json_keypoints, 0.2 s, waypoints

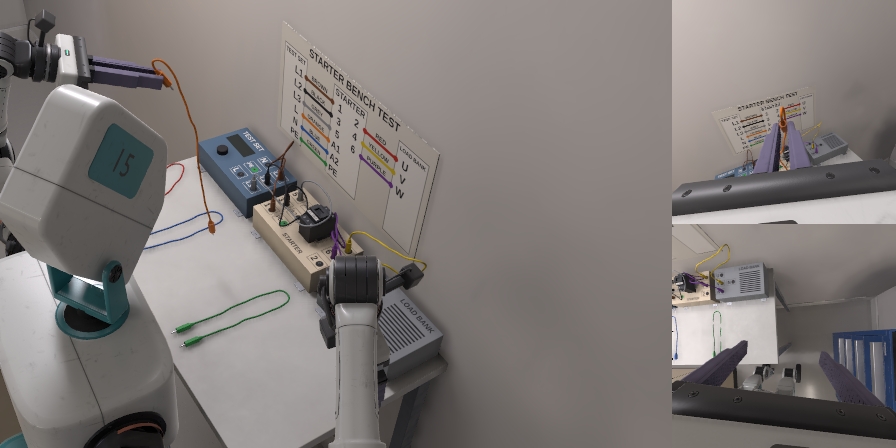R 384 -216 405, 22 17 -96, -13 -97 -20, 128. L 316 384 556, 94 -22 -27, -23 -97 0, 13. Base. Camera -58 -731 1309, 43 59 -68, 85 -51 10
{"right": {"points": [357.7, -235.9, 519.9, 393.7, -144.1, 419.2, 374.8, -287.9, 390.0]}, "left": {"points": [203.8, 410.3, 589.0, 312.6, 368.2, 556.4, 320.0, 400.3, 556.5]}, "base": [0.0, 0.0, 0.000]}

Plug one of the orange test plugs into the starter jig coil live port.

{"right": {"points": [357.9, -236.3, 519.7, 393.9, -144.5, 418.9, 375.0, -288.4, 389.8]}, "left": {"points": [204.2, 410.1, 588.1, 314.8, 374.5, 556.5, 319.3, 394.0, 556.6]}}
